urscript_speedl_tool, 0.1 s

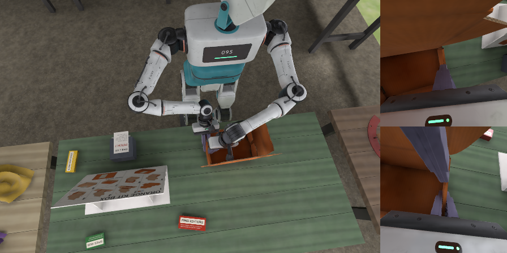R 102 1027 260, 9 83 -54, -99 0 -16, 9. L 116 960 229, -27 96 -5, -95 -27 -16, 0. Base. Camera 1053, 1 94 35, 100 -1 0

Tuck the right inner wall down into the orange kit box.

speedl(in_tool([0.000, 0.000, 0.000, 0.00, 0.00, 0.00]), a=5) # right
rq_move(239) # right
speedl(in_tool([0.001, -0.027, 0.045, 0.00, 0.00, 0.00]), a=5) # left
rq_move(253) # left
set_base([0.000, 0.000, 0.00])
